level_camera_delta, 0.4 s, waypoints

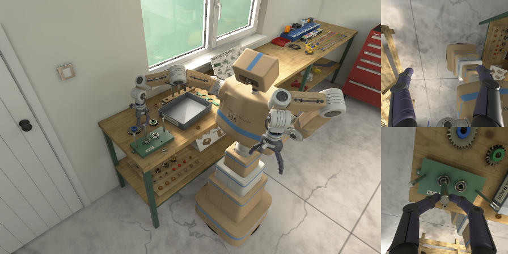R -285 984 1125, 1 100 2, 54 -2 84, 14, tips 0 -15 145, 0 16 146. L 323 784 668, 0 100 0, -69 0 72, 126, tips 0 75 146, 0 -74 147. Base. Camera 1151, 0 66 75, 100 0 0

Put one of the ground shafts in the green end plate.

R499509499500500501486t500511495i500482492 L500500500
